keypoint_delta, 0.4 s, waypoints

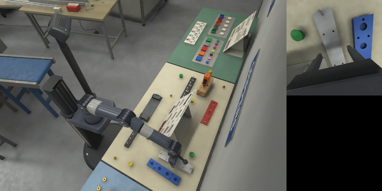R 108 1308 390, 7 100 -3, -49 0 -87, 84. Base. Camera 1356, -7 81 59, 100 9 0

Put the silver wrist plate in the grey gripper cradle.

R500526500493500488506500512 B500500500
